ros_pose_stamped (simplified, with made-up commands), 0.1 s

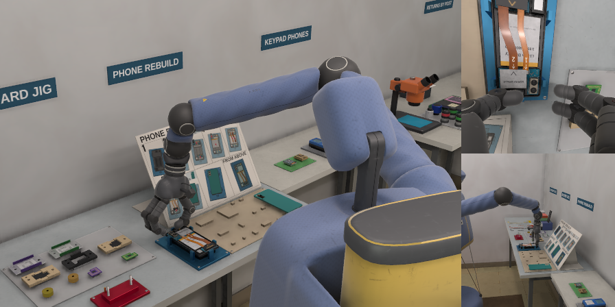R 756 166 41, -7 16 -99, -37 91 17, 45, tips 0 -35 159, 15 33 160, -15 33 160. Base. Camera -699 555 935, 85 -34 -40, -37 -93 1
pose: {position: {x: 0.7556, y: 0.1659, z: 0.0408}, orientation: {x: 0.189, y: -0.978, z: -0.084, w: 0.018}}
gripper: {position: 0.0453}
thumb: {thumb_x: 0.0000, thumb_y: -0.0345, thumb_z: 0.1588}
index: {index_x: 0.0152, index_y: 0.0332, index_z: 0.1596}
middle: {middle_x: -0.0152, middle_y: 0.0334, middle_z: 0.1599}
base: {forward: 0.0000, left: 0.0000, turn_left: 0.000}

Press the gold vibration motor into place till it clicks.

pose: {position: {x: 0.7546, y: 0.1675, z: 0.0398}, orientation: {x: 0.189, y: -0.978, z: -0.084, w: 0.018}}
gripper: {position: 0.0465}
thumb: {thumb_x: 0.0000, thumb_y: -0.0357, thumb_z: 0.1592}
index: {index_x: 0.0152, index_y: 0.0333, index_z: 0.1595}
middle: {middle_x: -0.0152, middle_y: 0.0335, middle_z: 0.1593}
base: {forward: 0.0000, left: -0.0001, turn_left: 0.000}
